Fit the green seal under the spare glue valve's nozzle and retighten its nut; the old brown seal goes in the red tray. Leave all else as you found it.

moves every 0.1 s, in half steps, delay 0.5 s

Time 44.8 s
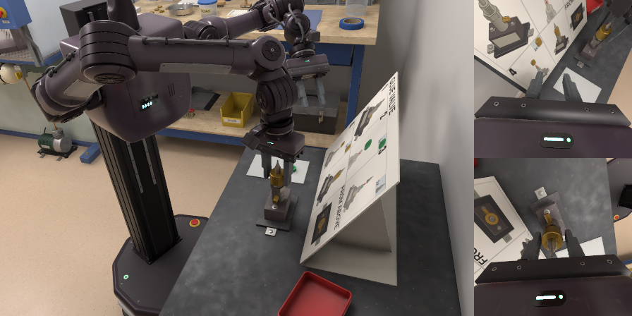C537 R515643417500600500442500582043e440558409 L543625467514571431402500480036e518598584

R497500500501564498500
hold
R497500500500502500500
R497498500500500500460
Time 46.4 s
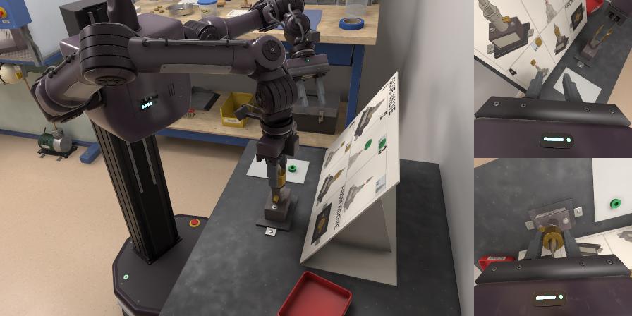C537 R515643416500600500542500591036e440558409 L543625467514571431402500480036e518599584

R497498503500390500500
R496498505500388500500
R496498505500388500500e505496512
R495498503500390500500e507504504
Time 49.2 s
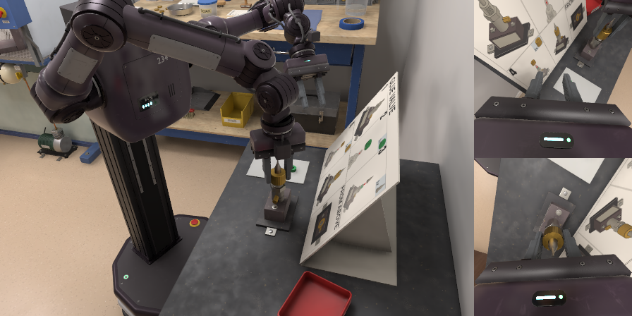C537 R515642417500600500598500522036e437547420 L543625467514571431402500480036e518598584

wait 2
R498500499500508500500
R498500499500546500500
R497498500498588499500
R497498500498608499500
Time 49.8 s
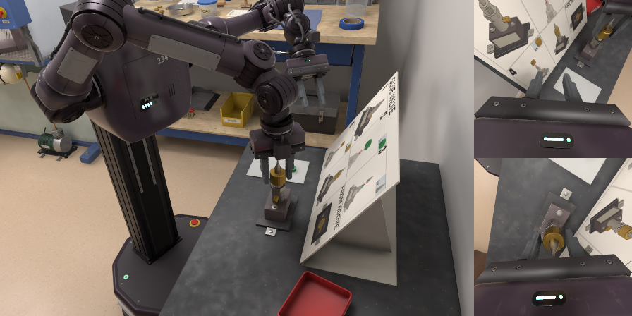C537 R515642417500600500598500522043e437547420 L543625467514571431402500480036e518598584

R497498500500610500500
R497500500500610500500
R497500500500610500500
R496500499500608500500
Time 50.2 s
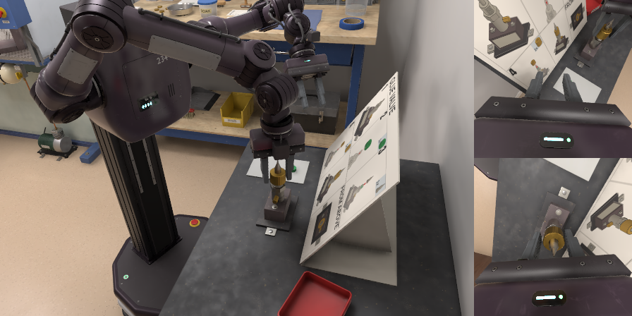C537 R515642417500600500600500498043e438548418 L543625467514571431402500480036e518598584

R496498499498608499500
R497498500498610499500
R497498500500610500500e508514494
R497500500500610500500e503502503
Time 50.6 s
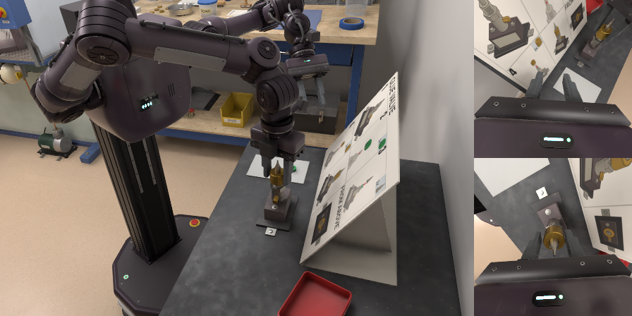C537 R515642417499600500557500418043e439554413 L543625467514571431402500480036e518598584

R497500500500610500500e503500505
R496500502500610500500e502502504
R497498500498610499500e503502503
R496498499498610499500e504504501
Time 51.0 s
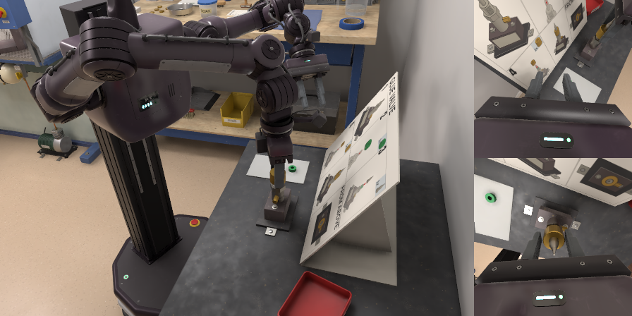C537 R515642417500600500488500401043e440558409 L543625467514571431402500480036e518598584

R496498499500610500500e504504501
R497498500500610500500e504506501
R497498500500610500500e506506502
R497500500500610500500e503502503
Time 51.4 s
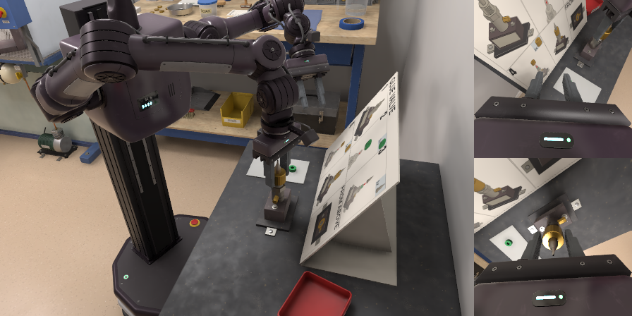C537 R515642417500600500418500443043e440558409 L543625467514571431402500480036e518598584

R497500500500610500500e502500504
R496498502500608500500e503502503
R496498502500608500500e503504503
R497500500500610500500e503504503
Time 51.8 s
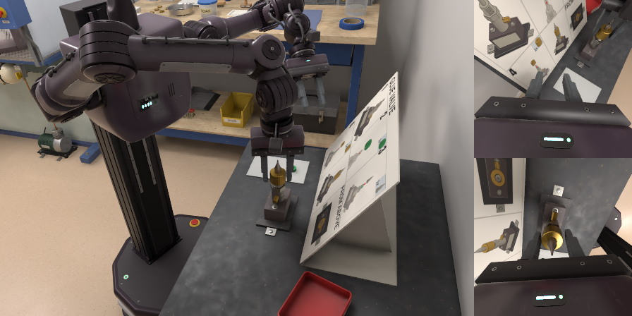C537 R515642417500600500403500523043e440559408 L543625467514571431402500480036e518598584

R497500500500610500500e503500505
R497498500500610500500e504504501
R496498499498604499500e505510497
R496500499500564500500
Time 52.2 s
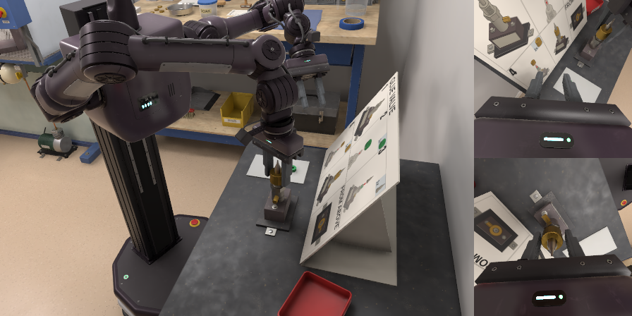C537 R515642417500600500451500587043e440558408 L543625467514571431402500480036e518598584

R496500499500522500500
hold
R497498500501498498460
R497498500501498498460
